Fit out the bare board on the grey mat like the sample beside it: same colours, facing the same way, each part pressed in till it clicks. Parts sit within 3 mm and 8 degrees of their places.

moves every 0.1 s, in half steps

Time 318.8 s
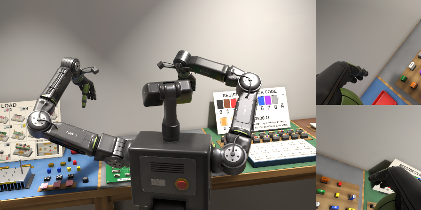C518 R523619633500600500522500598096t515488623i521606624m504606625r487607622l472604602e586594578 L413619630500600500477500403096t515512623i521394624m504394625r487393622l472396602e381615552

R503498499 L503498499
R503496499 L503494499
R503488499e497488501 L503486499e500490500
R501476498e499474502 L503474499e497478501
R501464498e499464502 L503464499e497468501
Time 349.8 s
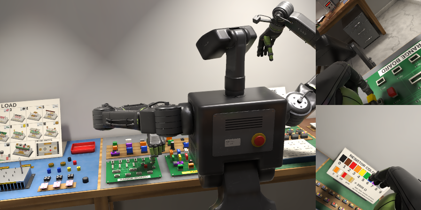C518 R614573624500600500487500599096t515488623i521606624m504606625r487607622l472604602e671571568 L486678590501600496487504599002t515466624i516442625m507455562r490457556l478458551e441616561

hold
hold
L499508497
L499516497
L501516498
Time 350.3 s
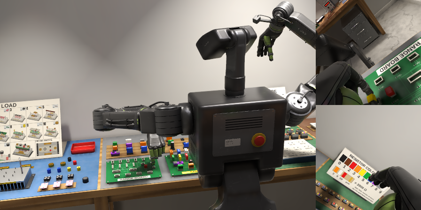C518 R614574624500600500487500599096t515488623i521606624m504606625r487607622l472604602e671571568 L486681589501600496488504599002t515466624i516442625m507455562r490457556l478458551e441617561

L501514498
L499512497
L499510497
hold
hold
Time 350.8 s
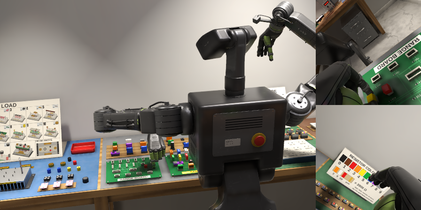C518 R614573624500600500487500599096t515488623i521606624m504606625r487607622l472604602e671571568 L486684589501600496488504599002t515465624i516442625m507455562r490457556l478458551e442618561

L499502497499498502500t501482494i503518493
L499504497499494502500t502479492i504521491
L499504497500494500500t502478492i504522491
L499506497
hold
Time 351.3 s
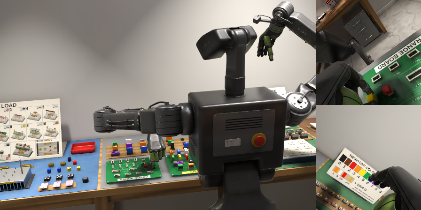C518 R614573624500600500487500599096t515488623i521606624m504606625r487607622l472604602e671571568 L486684589501600496485504599001t515465624i517442625m507455562r490457556l478458551e442618561

L499508497
hold
L497508498
L497510498
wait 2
L499504497t501489497i501512496
L499500497t499500500i500501500
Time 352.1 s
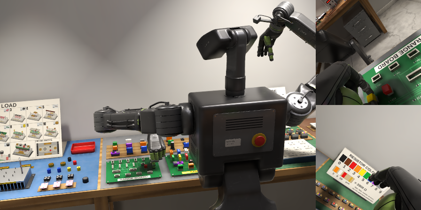C518 R614574624500600500487500599096t515488623i521606624m504606625r487607622l472604602e671571568 L486684589501600496485504599002t515466624i516442625m507455562r490457556l478458551e442618561

L499496497t500502500i500498500
L499494497t500503500i500496500
L499492497
L499486497
L501472498m500500502r500502502l500501501e496482499
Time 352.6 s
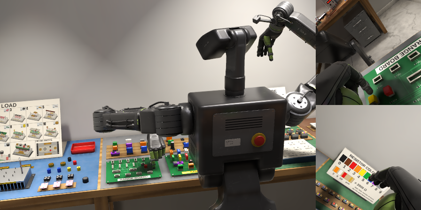C518 R614574624500600500487500599096t515488623i521606624m504606625r487607622l472604602e671571568 L486683589501600496485504599007t515469624i516438626m507455562r490457556l478458551e441618561

L501460498t500501500i499499500m500501507r500502506l501502505
L499456497i499499500m500501505r500500505l500501503
L499458497m499501507r500500503l501501505
L499468497m499501505r500500502l501501504
L501480498m500500505r500500502
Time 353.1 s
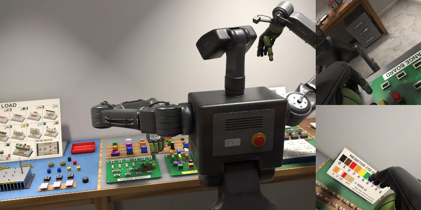C518 R614573624500600500487500599096t515488623i521606624m504606625r487607622l472604602e671571568 L486672589501600496485504599008t515469624i515436626m506457572r490459562l479461558e440613560

L500490500r500500502l500500502
Lr500500502
Lr500500502l500500501
L499498497
Lt500501501i500499500
Lt500505501i500493501m499500504
Lt500517503i500480502m499498521
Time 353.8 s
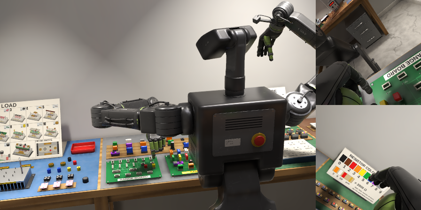C518 R614574624500600500487500599096t515488623i521606624m504606625r487607622l472604602e671571568 L486671589501600496485504599011t514471625i515434626m506456575r490459565l478461560e440613560

Lt500531501i502469501m498478542r500501501
Lt501535498i506469498m497446544
Lt501526496i506478496m500447527
Li506490498m502461508
Li503495498m503483500
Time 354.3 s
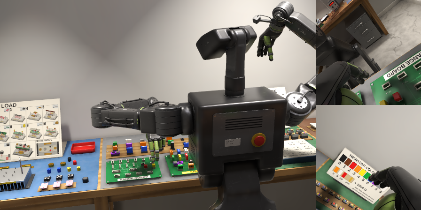C518 R614574624500600500487500599096t515488623i521606624m504606625r487607622l472604602e671571568 L486671589501600496485504599096t515511623i522397625m505401626r490460566l478461560e440613560

hold
Lt500495501i501506501m501506500
L499498502500494500500t500489501i500516501m500512500
L501498506500484500500t500485501i500515501m500512500
L501498513500472500500t500487500i500512500m500512500
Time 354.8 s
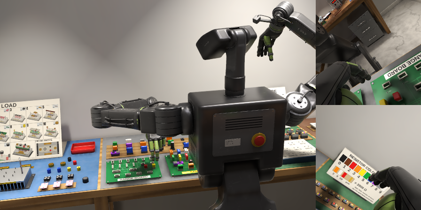C518 R614574624500600500487500599096t515488623i521606624m504606625r487607622l472604602e671571568 L486671590501600496479504598079t515501624i523409625m507406625r490460566l478461560e440613560

L503498521500458500500t500488500i500512500m500512500
L503498528501442498500t500487500i500512500m500512500e492500490
L504498534501430498500t500487500i500512500m500512500e486496481
L504498538502422501500t500489500i500512500m500512500e484496477
L505500539502420501500t500490500i500505500m500512500
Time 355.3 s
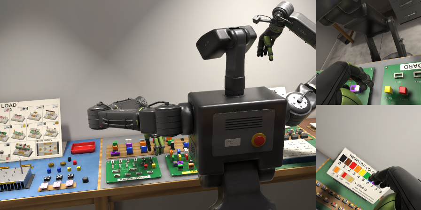C518 R614574624500600500487500599096t515488623i521606624m504606625r487607622l472604602e671571568 L488671599503600497429504571041t515482624i523427626m507425626r490460566l478461560e437612556

L505500539501418498500t500492500i500505500m500505500
L505500539501418498500t500497500m500504500
L505500539502420501500i500501500m500501500
L504498541502420501500t500495499i500504499m500505499r500500499l500500499e482490469
L505498539503418499500t500499500i500501500m500501500r500499500l501500500e484488473
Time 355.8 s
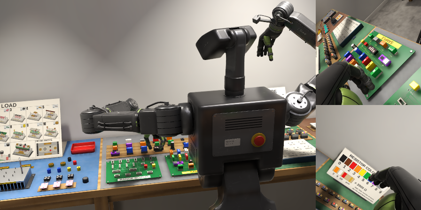C518 R614573624500600500487500599096t515488623i521606624m504606625r487607622l472604602e671571568 L489672611504600499400504501027t515475624i523432625m506432625r490460566l478461559e432612548

L505500539503418499500t500493499i500504499m500504499r500500499l501500499e486488474
L505500539503420499500t500501500i500499500m500499500r500500501l500500501
L505498539502422501500t500501500
L506500535502428501500
L507498533502432501500
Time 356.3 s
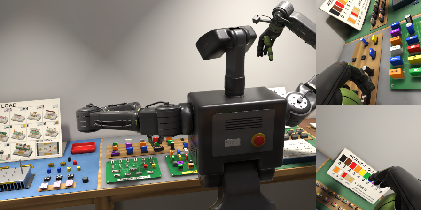C518 R614573624500600500487500599096t515488623i521606624m504606625r487607622l472604602e671571568 L490672622503600502426504433025t515473624i523433625m507433625r490460566l478461560e430609544

L507500533502432501500e507508514
L506500535502428501500e512534518
L506502535503428499500e518540527
L504506534503432499500
L504510531503438499500
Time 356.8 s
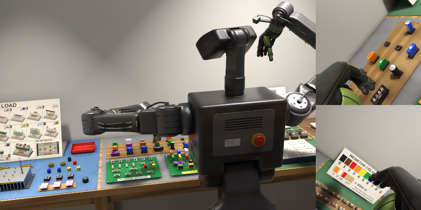C518 R614574624500600500487500599096t515488623i521606624m504606625r487607622l472604602e671571568 L492673632501600504480504402026t515474624i523433625m507433625r490460567l478461560e434616550

L503514524500448500500
L502518516500462500500
L502520508502478501500
L501516503502490501500
L498508499
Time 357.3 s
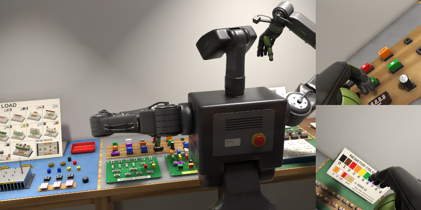C518 R614574624500600500487500599096t515488623i521606624m504606625r487607622l472604602e671571568 L492678637499600505511505401026t515474624i523433625m507433625r490460567l478461560e439621557

hold
hold
L501510496
L502522497
L501526498
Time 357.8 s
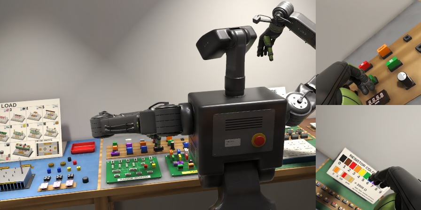C518 R614573624500600500487500599096t515488623i521606624m504606625r487607622l472604602e671571568 L492681636499600505511505401026t515474624i523433625m507433625r490460567l478461560e440622557

L499522497
L499516497
L499510497
L501504498
hold
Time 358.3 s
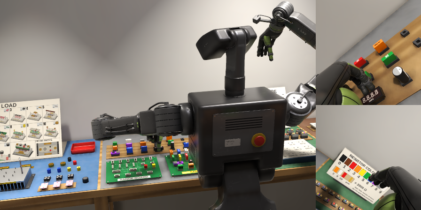C518 R614574624500600500487500599096t515488623i521606624m504606625r487607622l472604602e671571568 L493686636499600505511505401026t515474624i523433625m507433625r490460567l478461560e440624556

hold
hold
Lt500496500i500504500m500505500
hold
Lt500496500i500504500m500505500
Lt500497500i500504500m500505500
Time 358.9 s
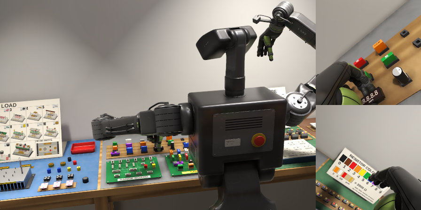C518 R614574624500600500487500599096t515488623i521606624m504606625r487607622l472604602e671571568 L493686636499600505511505401018t515470624i524437625m507437625r490460567l478461560e440624556

Lt500501500i500504500m499500500
Lt500497499i500501500m500502499r500500499l501500499
Lt501487496i499504498m500506497r500500497l501500498
Lt502478493i498508497m500511496l501500497
L499494497t502477492i498510496m499512495r500500497
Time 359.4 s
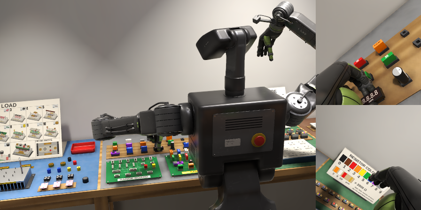C518 R614574624500600500487500599096t515488623i521606624m504606625r487607622l472604602e671571568 L493686636499600505511505401015t515468624i523438625m507438625r490460564l479461558e440624556

L499486497i499511496r500500497l501500497
L496472492r500500497
L492460483r500500497l500500498
L481460463r500500497l500500498e474472474
L464472438
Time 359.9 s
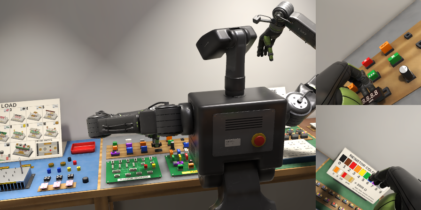C518 R614574624500600500487500599096t515488623i521606624m504606625r487607622l472604602e671571568 L489678631499600505511505401014t515468624i524438625m506439625r490460559l479461554e437620553

L451486415r500499497l500499498
L443494400
L439498393
L439500393r500499499l500499499
L445500402
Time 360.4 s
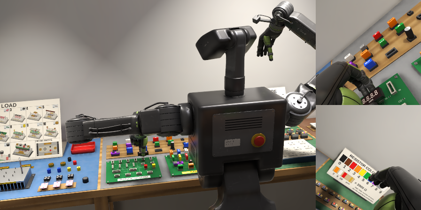C518 R614573624500600500487500599096t515488623i521606624m504606625r487607622l472604602e671571568 L475677606500600505511505401014t515468624i524438625m506439625r490459557l479459552e425613525

L450500412
L459502428r499499499l500499499
L469504441
L477506459
L486510474
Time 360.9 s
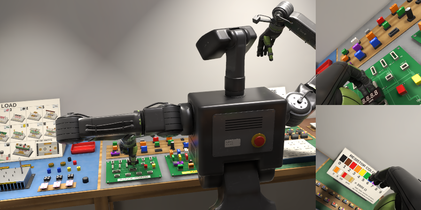C518 R614573624500600500487500599096t515488623i521606624m504606625r487607622l472604602e670571569 L464678587500600505511505401014t515468624i524438625m506439625r490458556l478458551e423603504

L494508487
hold
hold
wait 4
L500498500
hold
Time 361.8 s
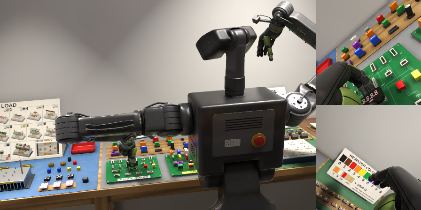C518 R614573624500600500487500599096t515488623i521606624m504606625r487607622l472604602e670571569 L463679586500600504511504401014t515468624i524438625m506439625r490458556l478458551e423602503

hold
hold
L504504498502502501500
L504512498
L502512497499502502500
L501510498
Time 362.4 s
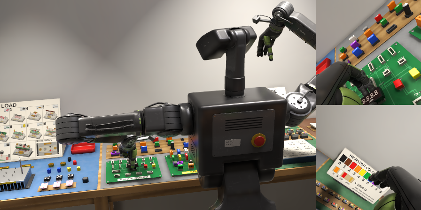C518 R614573624500600500487500599096t515488623i521606624m504606625r487607622l472604602e670571569 L464681586499600505510505401014t515468624i524438625m506439625r490458556l478458551e423603504

L501508498
L499508497
L499512497498500499500
L498514496
L498512496
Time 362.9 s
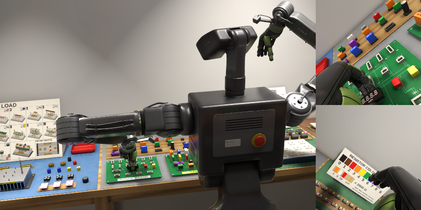C518 R614573624500600500487500599096t515488623i521606624m504606625r487607622l472604602e670571569 L464683586500600504510504401014t515468624i524439625m506439625r490458556l478458551e423604504

L498512496
hold
hold
L498512496497494501500t504468486i497516495m499517492r500499500
L499510497498492499500t504463482i497518493m499519490
L499512497498502499500i497519493
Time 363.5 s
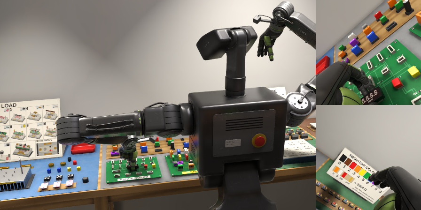C518 R614573624500600500487500599096t515488623i521606624m504606625r487607622l472604602e671571569 L464683586500600504513504401014t515468624i523439625m507439625r490457556l478458551e423604505

L498512496499512502500t505463481i497519492
L498514496
L498518496498496499500
L496522495
L496524495496498499500
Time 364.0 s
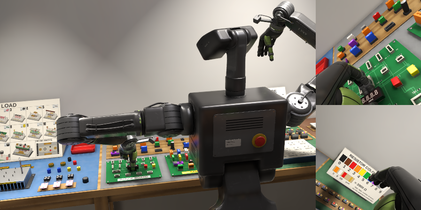C518 R615573623500600500487500599096t515488623i521606624m504606625r487607622l472604602e670571569 L464684586499600505510505401013t516468623i523439625m509440624r490457556l478458551e423604505

L496524495
L497520493
hold
hold
L498510496t502480493i499510497m498510496
L499500497500498500500t500501500i500501500m500501500
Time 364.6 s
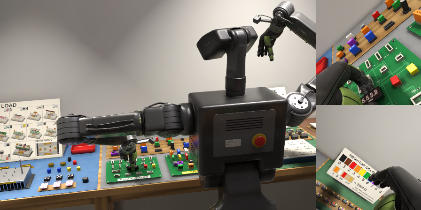C518 R615573623500600500487500599096t515488623i521606624m504606625r487607622l472604602e671571569 L464684586499600504509504401013t516467623i523439625m509439624r490457556l478458551e423604505

L501496498t500502500i500498500m500498500
L501492498t500504500i499496500m501496500
L504490498500502500500
L503486499
L496478507m499499500r500502502l500501501
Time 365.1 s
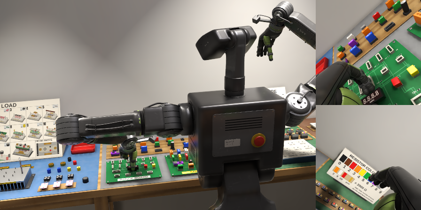C518 R614573624500600500487500599096t515488623i521606624m504606625r487607622l472604602e670571569 L464683586499600504509504401022t516472624i523435625m510435625r490457556l478458551e423604504

L487470520t499501500i501499500m498499500r500501504l501502505
L471476551500498500500l500501503
L457488577m498499500r500501506l501501505
L442494599t500500501l501501504
L438496608501500498500r500501505e502522570
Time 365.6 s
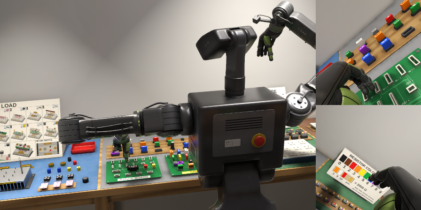C518 R614573624500600500487500599096t515488623i521606624m504606625r487607622l472604602e670571569 L454678603499600504510504401024t515473624i524434625m507433625r490460563l479460557e423607512

L442496603501498498500r500500502l500500502
L448496590r500500502
L458500571l500500501
L468498556
L479500536
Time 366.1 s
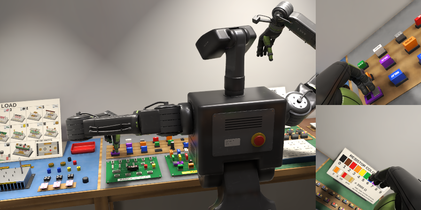C518 R614574624500600500487500599096t515488623i521606624m504606625r487607622l472604602e671571568 L442679625500600504511504401024t515473625i524434625m507433625r490460566l478461559e425611528

L488502521
L494502508
hold
L499498497
hold
L501498498
